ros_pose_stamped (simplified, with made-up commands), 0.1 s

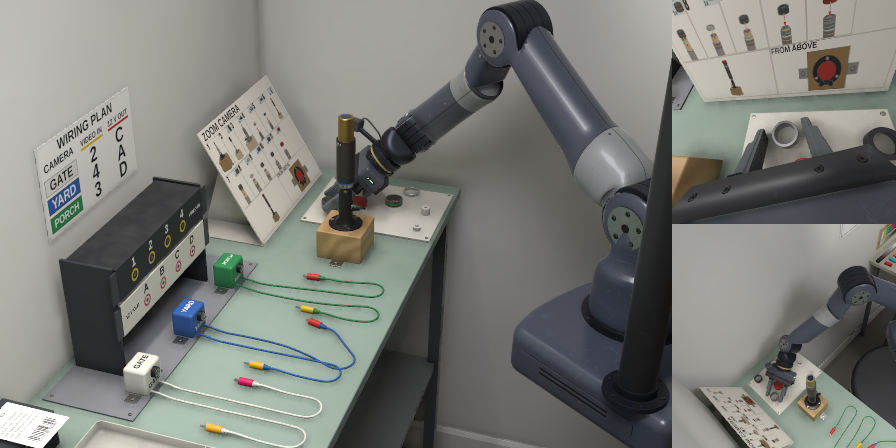R 704 110 17, 47 57 -67, 77 -64 0, 50. Camera -671 1115 912, 70 -52 -49, -60 -80 0
pose: {position: {x: 0.7039, y: 0.1102, z: 0.0166}, orientation: {x: -0.829, y: -0.387, z: -0.365, w: 0.173}}
gripper: {position: 0.0496}

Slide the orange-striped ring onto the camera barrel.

pose: {position: {x: 0.7042, y: 0.1096, z: 0.0167}, orientation: {x: -0.829, y: -0.387, z: -0.365, w: 0.173}}
gripper: {position: 0.0296}
